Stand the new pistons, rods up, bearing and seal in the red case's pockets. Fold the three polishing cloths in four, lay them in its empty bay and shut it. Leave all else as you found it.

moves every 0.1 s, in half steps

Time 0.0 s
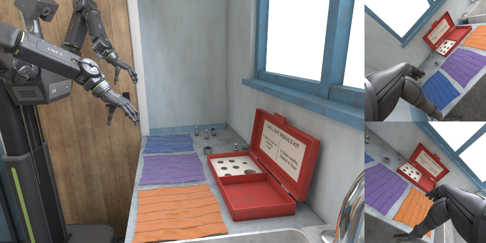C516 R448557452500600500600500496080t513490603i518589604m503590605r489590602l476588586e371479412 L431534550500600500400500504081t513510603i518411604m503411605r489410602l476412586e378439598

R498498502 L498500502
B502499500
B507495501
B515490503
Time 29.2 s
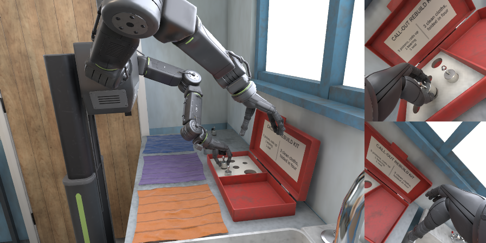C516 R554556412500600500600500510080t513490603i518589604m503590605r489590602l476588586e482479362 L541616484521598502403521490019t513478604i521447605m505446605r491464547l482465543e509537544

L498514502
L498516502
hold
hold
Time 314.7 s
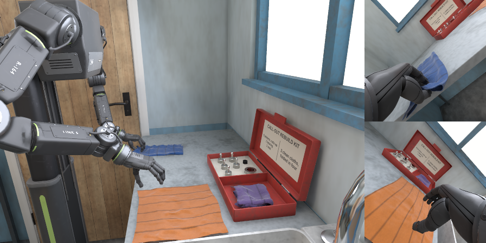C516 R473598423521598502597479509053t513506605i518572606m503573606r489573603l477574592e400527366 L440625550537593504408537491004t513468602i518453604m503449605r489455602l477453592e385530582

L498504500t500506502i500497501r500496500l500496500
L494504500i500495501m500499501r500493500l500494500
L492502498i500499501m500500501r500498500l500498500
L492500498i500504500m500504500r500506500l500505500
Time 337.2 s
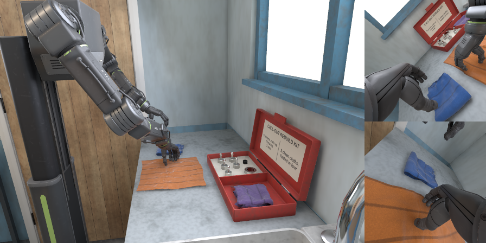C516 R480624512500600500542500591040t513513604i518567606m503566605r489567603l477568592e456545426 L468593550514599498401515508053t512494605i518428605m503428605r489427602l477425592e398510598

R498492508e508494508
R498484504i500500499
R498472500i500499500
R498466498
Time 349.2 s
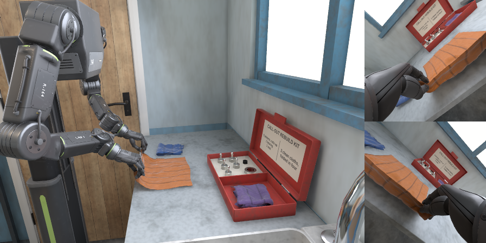C516 R454611462518598502598482509000t514541604i519548607m503544605r490537601l477569592e403547390 L449611516519598502402519490000t512456600i518452605m502452605r489457602l477456592e380538569

R534468502497500516500t503530483i497478490m501491496r500499499 L532468504499500516500e533500520
R536470502497500518500t503530482 L536470504499500516500t506479487i499520491
R540474504499500518500t503531481i497477489m501491495l500498500 L538474506499500518500
R542480504499500518500t503532480i497476489 L540478506499500518500r500501500
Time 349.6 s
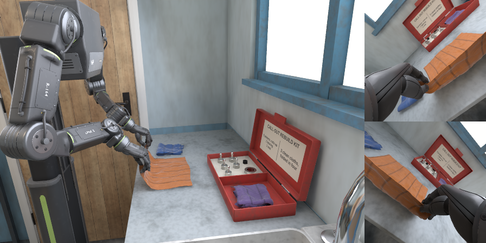C516 R460606462508600500599492509000t514542604i519548607m504542605r490536600l476567592e408548390 L454606517509600501401509490000t512456600i519452605m502451605r489457602l477456592e386539572

R544484504499500518500t504533480l500498500e544506508 L542482504497500518500l500501500
R544486504499500518500l501498500e549506509 L544484504497500518500
R544488504499500518500 L544486504497500518500m501510495
R546490504497500518500l500498500 L544488506499500518500
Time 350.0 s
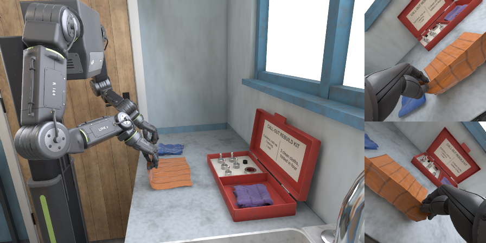C516 R467604463497600500600503509000t515543604i519548607m505543605r490536600l477564592e415549391 L461604517498600500401498490000t512456600i519453606m502451605r489458602l477457592e393540573

R544490506497500518500 L544490506499500518500
R544492506499500516500l500498500 L544492506499500518500
R544496506499500516500l500498500 L546496506499500516500
R546502504499500514500 L544500504499500516500
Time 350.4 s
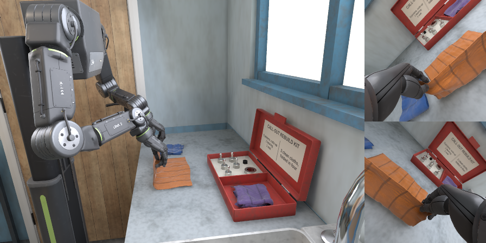C516 R475603464487599499599513509000t515543604i519548607m505543605r490536600l477562592e423550394 L469602518487599499401487490000t512456600i519453606m502452605r489458602l477457592e402542572

R546506504499500514500l500498500 L544504504499500514500
R544510504499500514500l500498500 L542508504499500514500
R542510504499500514500i497475488 L542510504499500512500
R540512504499500512500l500498500 L542514506499500512500
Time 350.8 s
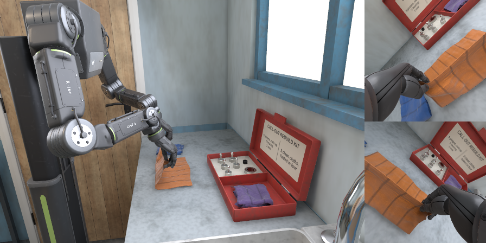C516 R483604464478598498597522509000t515543604i519549607m505543605r490536600l477560592e430550398 L476604519479598498403478490000t512456600i519453606m502452605r489458602l477457592e409543570

R540514504499500512500 L540516506499500512500e548502490
R538516504499500512500l500498500 L538518504499500512500
R536518504499500510500l500498500 L534518504499500512500
R534520502499500510500 L532520504499500510500
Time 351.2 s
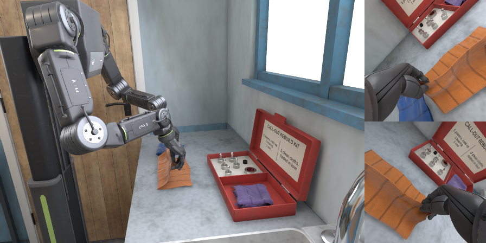C516 R489607465471596497595529509000t515543604i519549607m505544605r490536600l476558592e436550403 L483607520471596497405471490000t512456600i519453606m502452605r489458602l477457592e417544568

R530522502499500510500l501498500 L530520502499500510500
R530522500499500510500l501498500 L528522503501500510500
R528522503500500508500l500498500 L528524503501500510500
R528524503500500508500 L526524503500500508500
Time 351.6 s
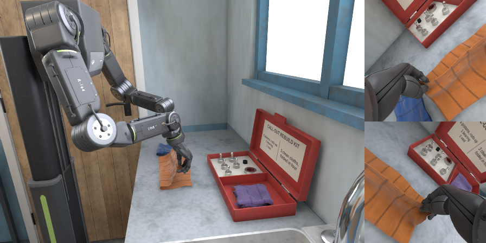C516 R495611466465594496593535508000t515543604i519549607m505544605r490536600l477555592e440550407 L488611520465594497407465491000t512456600i519453606m502452605r489458602l477457592e423545565

R524524503500500508500l500498500 L524522503498500508500
R520522501498500508500 L520522503498500508500
R518520501498500508500l500498500 L518522501498500508500
R516520501498500508500t503531480l500498500 L514522501500500508500
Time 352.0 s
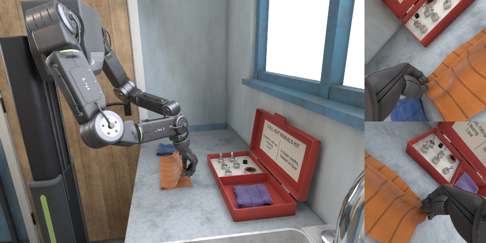C516 R499615466460592496591540508000t515543604i519549607m505544605r490536600l477553592e444549411 L492615521460592496409460491000t512456600i519453606m502452605r489458602l477457592e427545561

R516522501498500508500 L514522501500500506500
R514522501500500506500l500498500 L514522501500500506500
R514522501500500506500 L512522501498500508500
R514522499500500506500l500498500 L512520501498500508500
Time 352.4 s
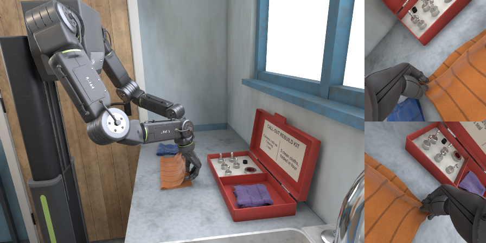C516 R501619466456590496589544508000t515543604i519549607m505544605r490536600l477551592e448549415 L495619521456590496411456491000t512456600i519453606m502452605r489458602l477457592e431546558

R512520499498500508500 L512520501
R508514502l501498499 L508514502500500504500
Rl501498499 L504508500
R500502500
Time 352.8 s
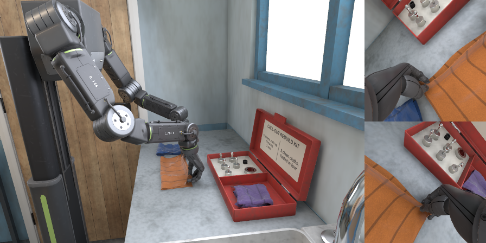C516 R503622467453588495588547508000t515543604i519549607m505544605r490536600l477549591e450548418 L496622521453588495412453491000t512456600i519453605m502452605r489458602l477457592e434545555

hold
hold
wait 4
R498498498
L496498500
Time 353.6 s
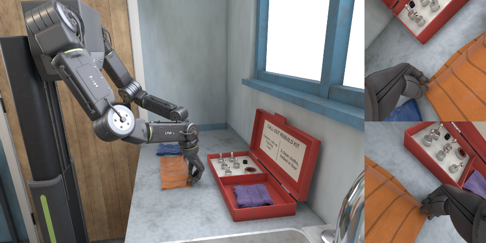C516 R503622467453588495588547508000t515543604i519549607m505544605r490536600l477549591e450548418 L496622521453588496412453491000t512456600i519453605m502452605r489458602l477457592e434546555

hold
hold
hold
R494498498e507496490 L496496498
R492496496e509494483 L494494498
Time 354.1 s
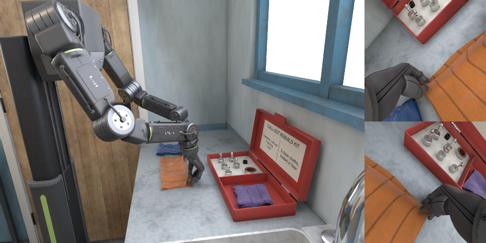C516 R503622467453588495588547508000t515543604i519549607m505544605r490536600l477549591e451548418 L496622521453588496412453491000t512456600i519453605m502452605r489458602l477457592e434546555

R490494497e509494482 L492492498
R490492497e505494484 L492492498
R488492497502500500500 L492494498t504489493i498513494m502506497r500496500l499496500
R488494497t503531481i497477490l500501500 L494494500t502507501i498500498m502498499r500490500l499490500
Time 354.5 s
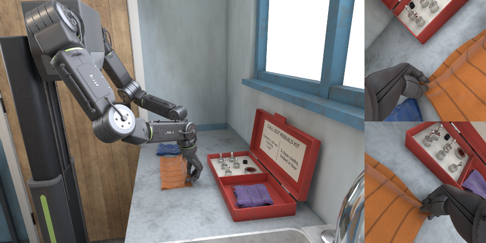C516 R502621466453588495588547508000t515543604i519549607m505544605r490536600l477549591e451547414 L495621521453588496412453491000t512456600i520453605m502451605r489457602l477456592e433546556

R490496497t501519489i498483493m499495497r499505501l500503501 Lt501520504i499492500m501493500r500487500l499486500
R492496498t499498498i499498498m498505499r499514502l499504501 L500496500t501523505i498490500m500492500r500492500l500490500
R496496498t497482501i498508499m499510500r499516502l500507501 Lt501520503i499492500r500494500l501494500
R500496500t497479501i498509499m499512500r500514501l500507500 L502498498t500508501i499497500
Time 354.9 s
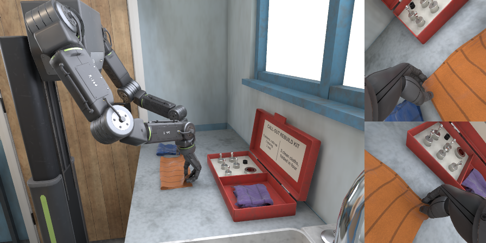C516 R500620466453588496588547508000t514539603i519551606m504548605r489548602l476553592e451547413 L495620521453588496412453491021t513477604i518444605m503444605r489446602l476443592e433546557

Rt498479500i498507498m499510500r500509500 L504498500t500501500
R502496502t499491500i499502499m499505500 L504496500r500499500
R504496500m500501501 L506496500
R506496500t500501501 L506494500
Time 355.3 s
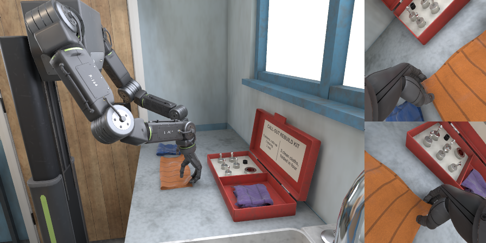C516 R501620466453588496588547508024t512521604i518557605m503557605r489557602l476558592e451547413 L496620521453588496412453491023t513478604i517443605m503443605r489443602l477442592e433545556

R508496500m500499500 L508494500
R508494502500498498500 L510492501500500498500
R510492501 L512492501
R510492501500500496500 L512492501500500496500
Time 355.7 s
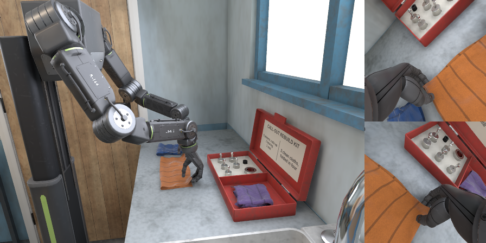C516 R503619466454589495588546509022t512522605i518557605m503556605r489557602l476558592e452546414 L498619521454588496412453491023t513478604i517443605m503443605r489443602l477442592e435545556

R512492501 L512492501
R512492501 L512492501
R512490499502500498500 L510490501502500498500
R512490499502500496500 L510488499502500496500
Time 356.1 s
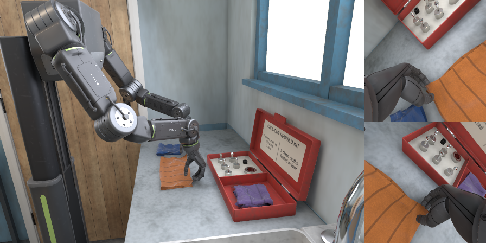C516 R505618467455589496589545509022t512522605i518557605m503556605r489557602l476558592e453546414 L500618521455589496411455491023t513478604i517443605m503443605r489443602l477442592e436545556

R512486499502500494500 L508484500502500492500
R508482500500500492500 L504478500501500488500
R504474500501500488500 L502472500501500486500
R500468500501500482500 L500468500501500484500
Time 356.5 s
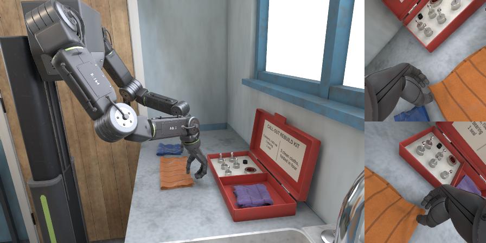C516 R507615467459591496591541509022t512522605i518557605m503556605r489557602l476558592e453546413 L502615521460592496409460491023t513478604i517443605m503443605r489443602l477442592e434545557

R500462500503500480500 L500464500501500482500
R500462500503500480500 L498464500501500482500
R498464500503500482500 L498468498501500482500
R500470500501500484500 L498474500501500486500
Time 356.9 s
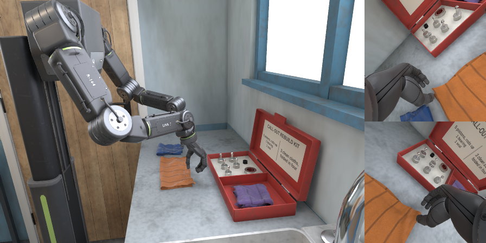C516 R508609467470595498595530509022t512522605i518557605m503556605r489557602l476558592e450546409 L502609522470595497405470490023t513478604i517443605m503443605r489443602l477442592e431544561

R498480500 L498484498
L500490500502500496500
hold
hold
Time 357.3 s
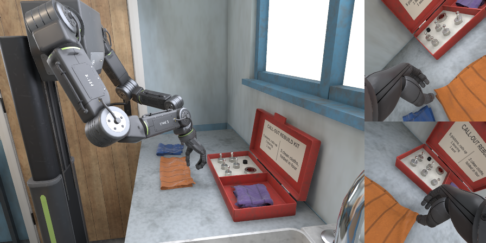C516 R508607467474597498596526509022t512522605i518557605m503556605r489557602l476558592e449547407 L503607522474596498404474490023t513478604i517443605m503443605r489443602l477442592e429544562

hold
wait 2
R494500502502492498500t500495500i500505500m500506500r500506500l500506500 L496498502
R492500506502486496500t500489500i500511500m500511500r500511500l500512500 L494496504500502498500
R487500511504474494500t500485500i500515500m500515500r501512501l500516500 L492492508500502496500
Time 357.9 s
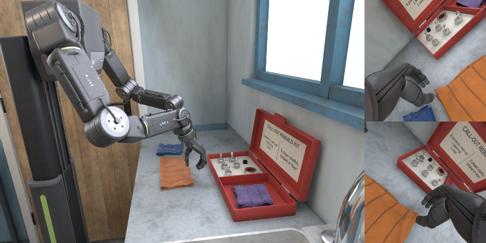C516 R508607467475597497596525513032t512517605i518562605m503562605r489562602l476565592e449547407 L502607522474597498404474491023t513478604i517443605m503443605r489443602l477442592e429544562

R483500515504466492500t500483500i500517500m500517500r501515501l501513498 L491490513500502494500
R479500517506462492500t500485500i500514500m500515500r500515500l501510497 L489486517500502494500
R479500519506460492500 L487486521502504492500
R479498519505460490500l500503499e507490480 L485482525501504490500e482486533
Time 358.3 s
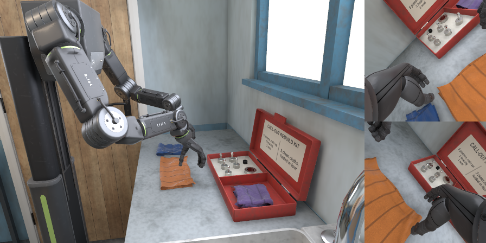C516 R505607470480598495592520533069t512498605i518580605m503581605r489580602l477580590e448546404 L501605525477597498403477492023t513478604i517443605m503443605r489443602l477442592e426543566

R479498519505458490500 L485482527501504490500
R479500519505458490500r500501500 L483482527499504490500
R479500519506458492500l500501500 L483482527499504490500
R479502517506458492500 L483480527499504490500
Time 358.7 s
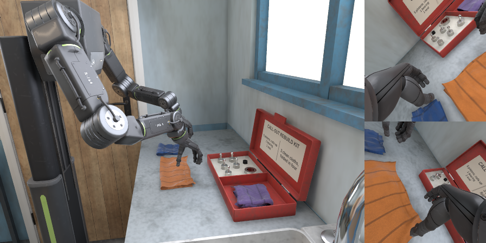C516 R502607474488599494582514556072t512497605i518581605m503582605r489582602l477581589e450544401 L499602529484599499402484495023t513478604i517443605m503443605r489443602l477442592e422541572

R479502517506458492500l500501500 L483480527501504490500
R479502517506460492500 L485480527501504490500
R479504519506460492500 L483480527501504490500
R479506521506458494500 L483482527499504490500
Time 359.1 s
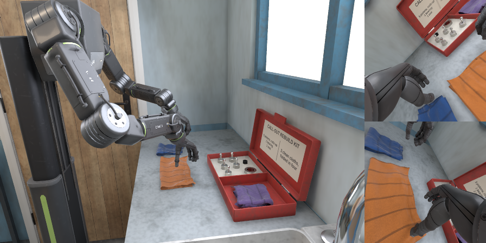C516 R499608477494600494567508574072t512497605i518581605m503582605r489582602l477581589e451543398 L497599534490599500401490497023t513478604i517443605m503443605r489443602l477442592e418538577

R479510523506458496500 L481482527499504490500
R477512525506458498500 L479484525499504490500
R475514525506458500500 L477486525502504492500
R475516525504458500500 L475486523500504492500
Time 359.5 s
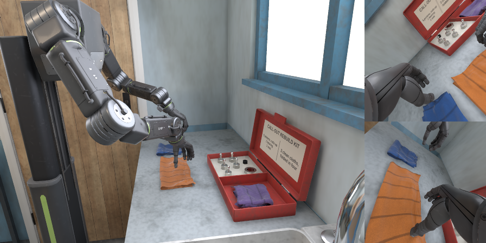C516 R495610481498600496546504589072t512497605i518581605m503582605r489582602l477581589e455541399 L494596539495600500400495499023t513478604i517443605m503443605r489443602l477442592e413534582

R477516525504456500500 L473488521500504492500
R477516525504456500500 L471488522500504492500
R479516523504458500500 L469490522500504492500
R479516523506458498500 L469490522500504492500
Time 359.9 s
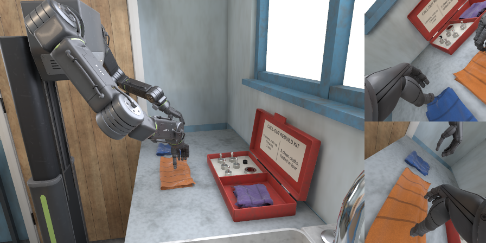C516 R492613486499600498522502598072t512497605i518581605m503582605r489582602l477581589e461538403 L490594543500600500400500502023t513478604i517443605m503443605r489443602l477442592e407529586

R481518521504460498500 L469490520500504492500
R483518519504466500500 L471490522502504492500
R487518515502474500500e518494531 L471490520500504492500
R489520511502480500500 L471490520500504492500
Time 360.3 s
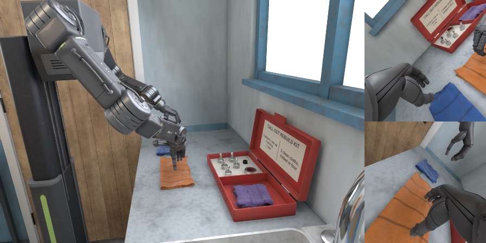C516 R489617490500600500501500600072t512497605i518581605m503582605r489582602l477581589e464537408 L485593547505600500400505504023t513478604i517443605m503443605r489443602l477442592e402524590

R490522507502484500500 L469490520500502492500
R492522506502486500500 L469492520500502492500
R494520504500488500500 L469492520502504492500
R496516502 L473492519502504494500
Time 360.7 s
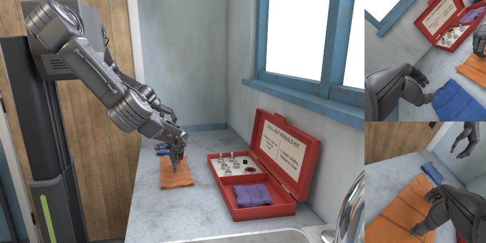C516 R488621491500600501492499600072t512497605i518581605m503582605r489582602l477581589e465537412 L480591551509600499401510506023t513478604i517443605m503443605r489443602l477442592e397519593

R496514500 L475490515500504494500
R498512498 L479492513500502494500
R498510498 L480494509500502496500
R498510498 L484494509
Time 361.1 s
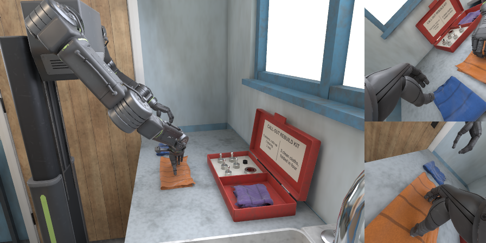C516 R488623491500600500490500600072t512497605i518581605m503582605r489582602l477581589e464538414 L477590553513599499401513507023t513478604i517443605m503443605r489443602l477442592e394515595

R498510498 L488496507500502498500
hold
L496498500500500498500
hold
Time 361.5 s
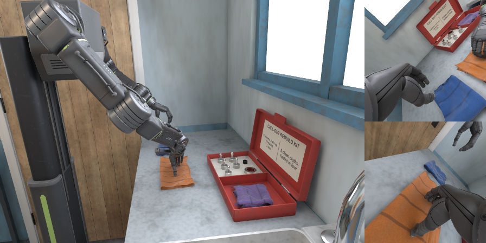C516 R488624492500600500490500600072t512497605i518581605m503582605r489582602l477581589e464539415 L476590555514599498401514508023t513478604i517443605m503443605r489443602l477442592e393513596

hold
Rt501500499
hold
hold
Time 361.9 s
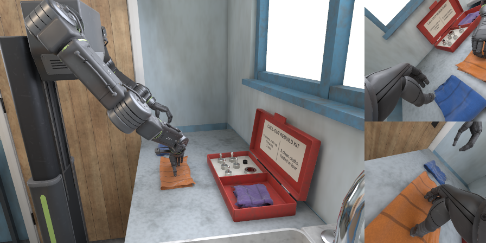C516 R488624491500600500490500600072t513497604i518581605m503582605r489582602l477581589e464539414 L476590555514599499401514508023t513478604i517443605m503443605r489443602l477442592e393514596

hold
Rm501499500
Rt500500501
L498498496
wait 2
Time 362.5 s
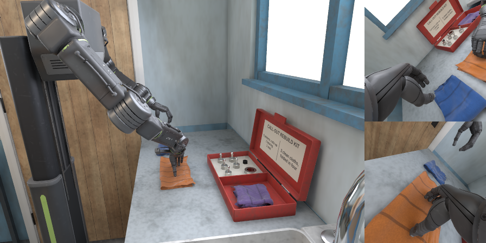C516 R488624492500600500491500600072t513497605i518581605m504582605r489582602l477581589e464539414 L476590554514599499401514508023t513478604i517443605m503443605r489443602l477442592e393514596

hold
R496502492500512500500t499500499
R491502486500524500500m500499500
R489502481500536500500
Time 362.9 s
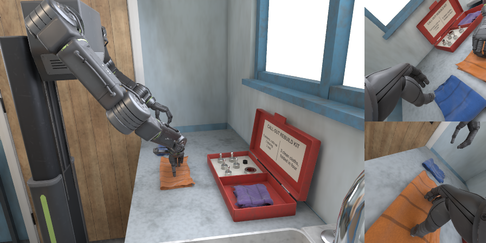C516 R487624491500600500499500600072t512497604i518581605m504583605r489582602l477581589e463539413 L475590554514599499401514508023t513478604i517443605m503443605r489443602l477442592e393514596

R487500481500540500500m499498501
R487500481500542500500
R489500481500542498500
R491502478498542498500
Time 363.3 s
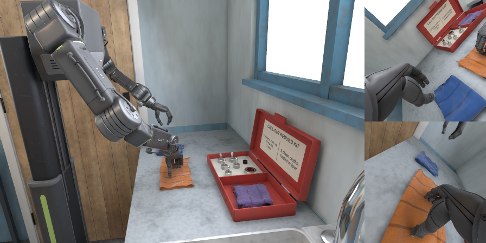C516 R486624488500600501523499597072t512497604i518581605m503583605r489582602l477581589e457542407 L475590554514599499401514508023t513478604i517443605m503443605r489443602l477442592e393514596

R495502474498542500500m499497500
R497502472498542500500
R498502470500542500500
R498502468500542498500t501500501
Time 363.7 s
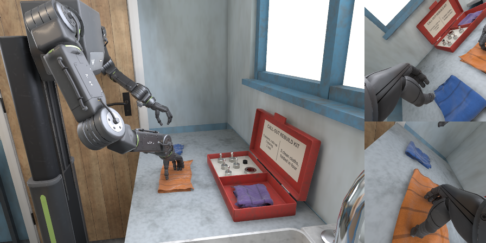C516 R485624484500600500545500589072t512497604i518581605m503582605r489582602l477581589e447547403 L475590554514599499401514508023t513478604i517443605m503443605r489443602l477442592e393514596

R500502468500544498500m500498501
R500500468498544500500
R498502470498544500500
R498502470498540500500m500498500
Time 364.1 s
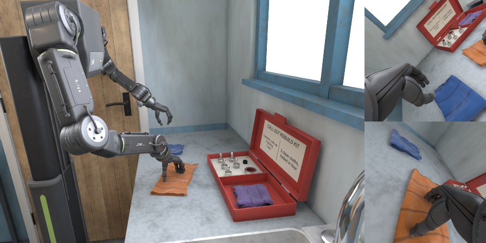C516 R485624479500600500566500575071t513497605i518581605m503581606r489582602l477581589e435550403 L475590554514599499401514508023t513478604i517443605m503443605r489443602l477442592e393514596

R499502474498536500500
R499502480498524500500
Rm500499500
hold
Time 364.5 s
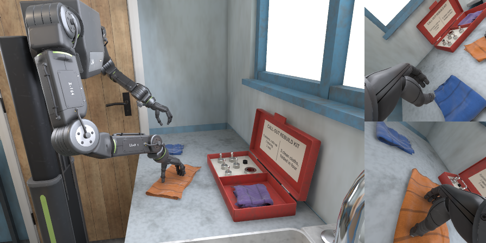C516 R485624476500600500575500566071t513497605i518581605m504581605r489582602l477581589e428552404 L475590554514599499401514508023t513478604i517443605m503443605r489443602l477442592e393514596

R500502496500502500500
Rm500500501
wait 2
R498502496502502498500
R498504494504504496500
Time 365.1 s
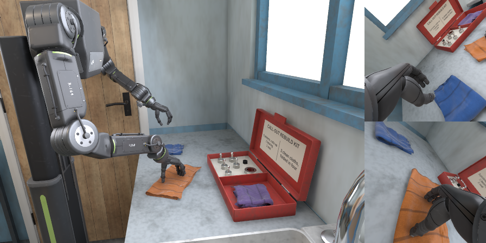C516 R485624476501600500576499565071t513497605i518581605m504581606r489582602l477581589e428552404 L475590554514599499401514508023t513478604i517443605m503443605r489443602l477442592e393514596

R497504488502510496500
R499504482502516498500m499500500
R501504478500524500500t499500499e472506505
R501504474500528500500m499500499
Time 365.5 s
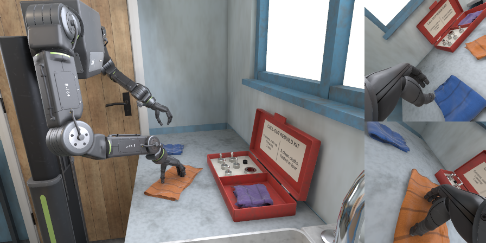C516 R485624474502600501581498559070t514498605i518581605m503581606r489582602l477581589e424553404 L475590554514599499401514508023t513478604i517443605m503443605r489443602l477442592e393514596

R501504472500530498500t498499499
R501502472500530498500
R501502472500530498500
R501502472500530498500t499499500
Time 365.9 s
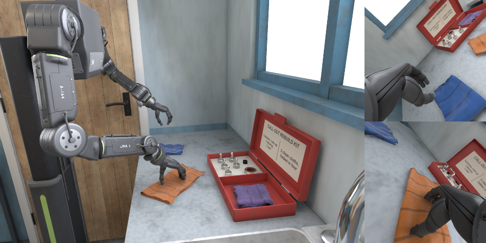C516 R486624470502600501590498544071t513497604i518581605m503581605r489582602l477581589e418554406 L475590554514599499401514508023t513478604i517443605m503443605r489443602l477442592e393514596

R501502472500530498500t499499500
R501502472500530500500m501500500
R503502472500530500500
R501502472500530498500
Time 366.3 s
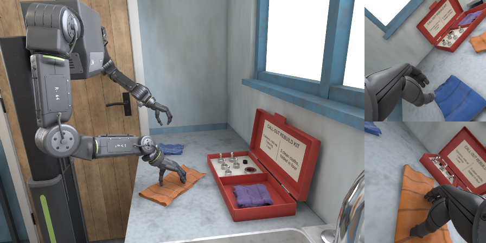C516 R486624466502600501596498528072t513496604i518581605m504581605r489582602l477581589e412555409 L475590554514599499401514508023t513478604i517443605m503443605r489443602l477442592e393514596

R501502472500530498500e481500513
R501502472500530498500t499500501e490498505
R502502470500528500500e498498496
R502502468500524500500e500498494
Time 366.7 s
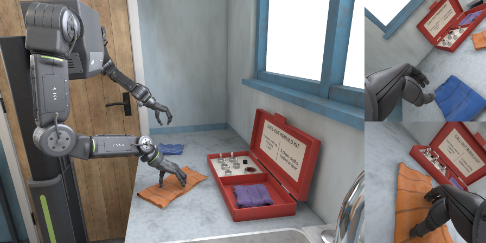C516 R487624461502600500599498511073t513495605i518581605m504581605r489582602l477581589e410554411 L475590554514599499401514508023t513478604i517443605m503443605r489443602l477442592e393514596

R502502468500522498500t498502500e500500492
R502502466498522498500e500500492
R504502468498520498500t498503500
R504502466500520498500t498503500
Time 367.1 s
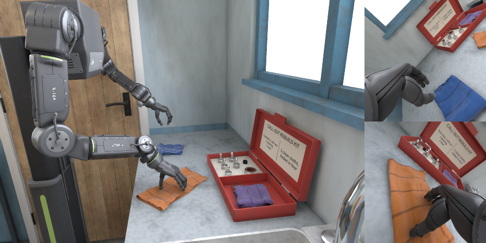C516 R487624456502600500600498498073t513496604i518581605m504581605r489582602l477581589e410554409 L475590554514599499401514508023t513478604i517443605m503443605r489443602l477442592e393514596

R504502466500520498500t498503500
R502502466500522500500
R502502466500522500500t498503500
R502502468500520500500
